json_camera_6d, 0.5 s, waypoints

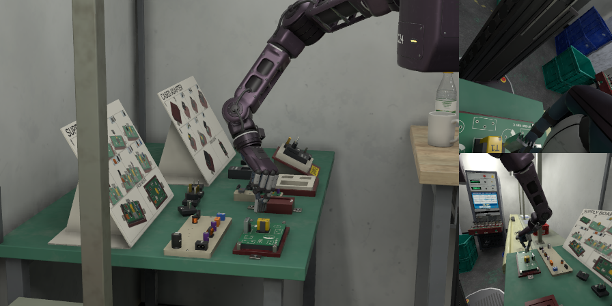R 72 102 1712, -12 98 16, 69 20 -69, 0, tips 13 29 104, 14 46 105, 6 38 52, -8 35 47, -18 35 43. Base. Camera 579, 1 -98 -22
{"arm": {"position": [0.072, 0.102, 1.712], "rotation": [0.712, -0.025, 0.701, 0.691, 0.200, -0.695], "gripper": 0.000, "thumb": [0.013, 0.029, 0.104], "index": [0.014, 0.046, 0.105], "middle": [0.006, 0.038, 0.052], "ring": [-0.008, 0.035, 0.047], "little": [-0.018, 0.035, 0.043]}, "base": [0.000, 0.000, 0.000]}

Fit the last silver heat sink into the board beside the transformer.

{"arm": {"position": [0.114, 0.133, 1.727], "rotation": [0.219, -0.200, 0.955, 0.975, 0.089, -0.205], "gripper": 0.000, "thumb": [0.015, 0.041, 0.100], "index": [0.016, 0.035, 0.101], "middle": [0.006, 0.038, 0.052], "ring": [-0.008, 0.035, 0.048], "little": [-0.017, 0.034, 0.044]}, "base": [0.000, 0.000, 0.000]}
